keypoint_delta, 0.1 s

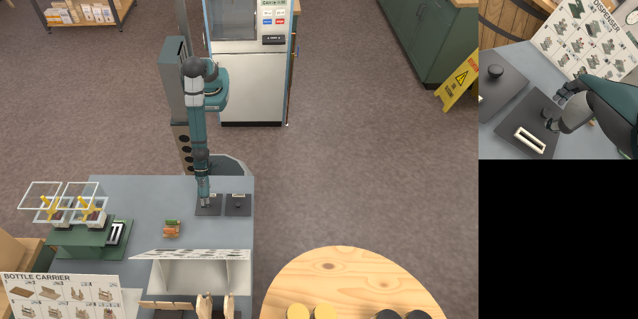R -211 1244 807, 0 100 0, -4 0 -100, 41, tips 15 19 124, 24 75 125, 6 75 125. Base. Camera 2067, -4 76 64, 100 5 0

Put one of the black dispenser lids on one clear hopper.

R500513500501501499500500499t500500500 B500500500
